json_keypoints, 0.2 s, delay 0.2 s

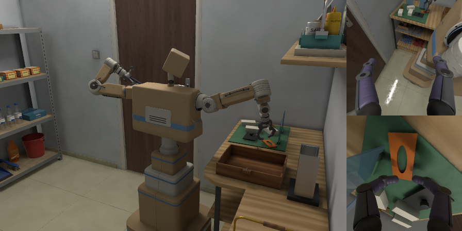R 343 -540 818, 27 -8 -96, -62 75 -24, 28, tips 0 -20 130, 0 25 135. L 168 365 1095, 36 -72 -60, -86 -50 7, 126, tips 0 75 146, 0 -74 147. Base. Camera -1371 -940 1554, 79 52 -33, 55 -84 -1
{"right": {"points": [309.7, -529.6, 933.2, 357.4, -557.5, 824.0, 327.8, -521.9, 812.4], "thumb": [0.0, -19.8, 130.1], "index": [0.0, 24.6, 135.0]}, "left": {"points": [124.1, 451.0, 1167.0, 104.5, 328.7, 1100.7, 230.7, 401.6, 1090.1], "thumb": [0.0, 74.6, 146.0], "index": [0.0, -74.1, 146.5]}, "base": [0.0, 0.0, 0.000]}

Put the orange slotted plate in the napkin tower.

{"right": {"points": [285.6, -545.8, 932.0, 330.0, -572.3, 821.6, 303.7, -539.7, 811.6], "thumb": [0.0, -19.9, 129.6], "index": [0.0, 20.3, 131.8]}, "left": {"points": [122.4, 451.8, 1166.9, 103.0, 329.4, 1100.7, 229.2, 402.3, 1090.2]}, "base": [0.0, 0.1, 0.000]}
